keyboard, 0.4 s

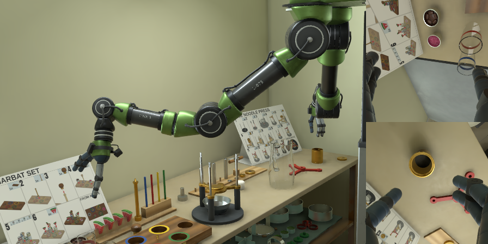R 678 573 2397, -1 100 -1, 20 0 -98, 72, tips 0 -45 145, 12 44 147, -12 44 147. L -337 468 1439, -48 87 8, 49 35 -80, 126, tips 0 75 145, 12 -74 147, -12 -74 147. Base. Camera 744, -1 20 98, 100 5 0

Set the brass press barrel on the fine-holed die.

R> d5 f32 w3 e3
